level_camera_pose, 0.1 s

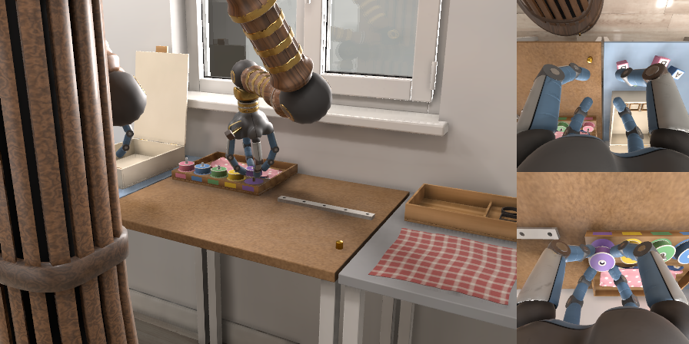R -16 485 1566, 7 99 12, -26 -10 96, 43, tips 0 -33 179, 31 0 178, 0 29 179, -31 0 179. L -433 411 1472, 0 100 0, -96 0 -26, 70, tips 0 45 179, 45 0 178, 0 -45 179, -45 0 179. Base. Camera 560, 0 30 95, 100 0 0
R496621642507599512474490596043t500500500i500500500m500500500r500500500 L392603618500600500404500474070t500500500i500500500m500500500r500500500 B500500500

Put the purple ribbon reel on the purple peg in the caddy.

R496623642507599512474490596028t500513494i484500493m498481491r518500492 Lt500501500i499500500
